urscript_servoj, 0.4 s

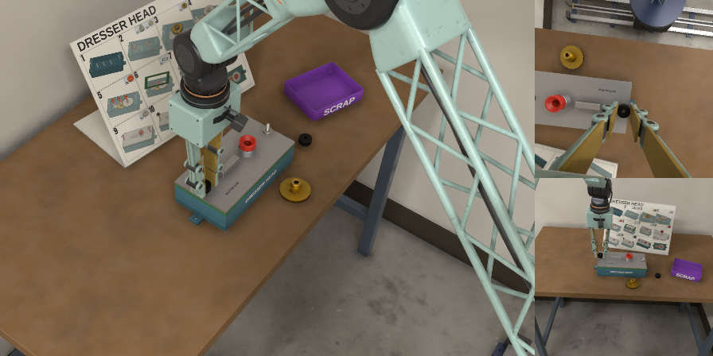R joints 13 45 95 0 40 -13, 831 -191 108, 0 0 -100, 0 100 0, 28. Torso joints 148. Camera 202 599 1249, 35 -57 -74, -81 -58 7
servoj([0.2354, 0.7903, 1.6659, 0.0042, 0.6905, -0.2353])
rq_move(214)
set_torso([0.148])

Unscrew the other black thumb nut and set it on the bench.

servoj([0.2329, 0.7894, 1.6678, 0.0032, 0.6824, -0.8691])
rq_move(229)
